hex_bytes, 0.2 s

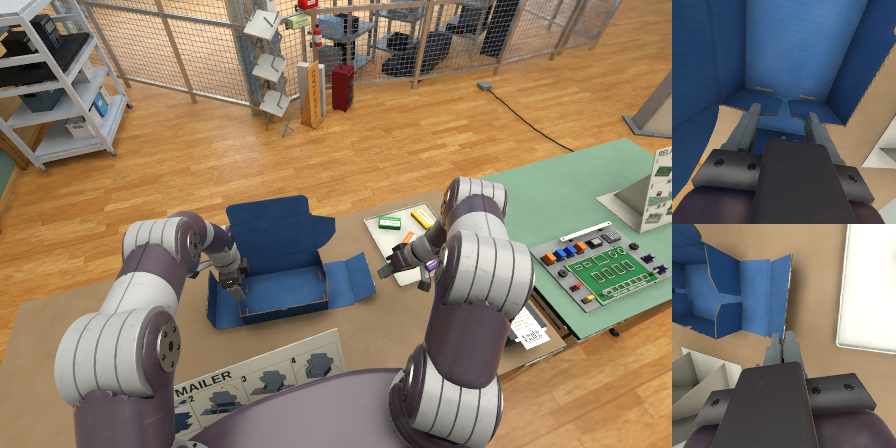R 142 811 486, -52 85 9, 79 43 44, 7. L -284 815 446, -1 100 1, 21 1 -98, 64. Base. Camera 905, 0 77 64, 100 0 0

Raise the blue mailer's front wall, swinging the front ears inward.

76D8908FE8368B59B7E8B8058017FF8008008004AF800800800
